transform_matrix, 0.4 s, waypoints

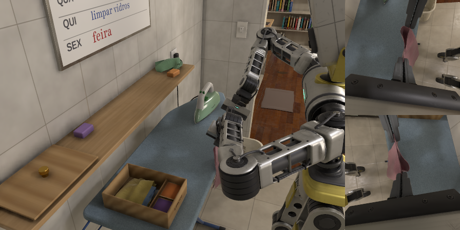R 373 -65 1005, 34 46 -82, 93 -5 36, 2. L 379 37 1006, 27 -53 -80, -93 6 -35, 2. Base. Camera 236 941 1653, 30 -81 -50, -94 -33 -2
right matrix: -0.123 0.933 0.338 0.373 0.885 -0.050 0.462 -0.065 0.448 0.356 -0.820 1.005; gripper: 0.002
left matrix: -0.234 -0.934 0.268 0.379 -0.844 0.058 -0.533 0.037 0.483 -0.351 -0.802 1.006; gripper: 0.002
base: 0.000 0.000 0.000

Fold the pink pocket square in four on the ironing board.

right matrix: -0.125 0.930 0.344 0.419 0.886 -0.052 0.461 -0.069 0.447 0.363 -0.818 0.981; gripper: 0.003
left matrix: -0.237 -0.931 0.276 0.424 -0.844 0.057 -0.533 0.035 0.480 -0.359 -0.800 0.981; gripper: 0.003
